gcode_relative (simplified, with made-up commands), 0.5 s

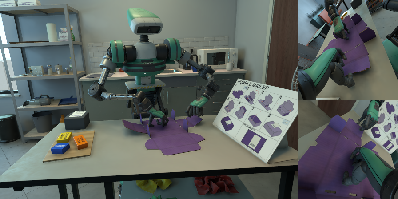R 407 -32 -1, 0 -1 -100, 18 98 -1, 29, tips 16 16 107, 16 77 107, 6 43 74, -10 40 66, -21 39 60. L 418 196 33, 2 -10 -99, -16 98 -10, 32, tips 15 -14 108, 16 -78 107, 7 -43 74, -10 -40 66, -21 -39 60. Base. Camera 1439 -340 456, -94 24 -25, 26 97 -5

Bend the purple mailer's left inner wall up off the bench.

T1 G91 G1 X0.0 Y0.0 Z0.0 A0.0 B0.0 C0.0 S33.4
T1 M100 (index) -0.8 1.1 0.0
T2 G91 G1 X0.8 Y24.9 Z-12.6 A0.0 B0.0 C0.0 S27.8
T2 M100 (thumb) -0.1 -0.3 -0.8
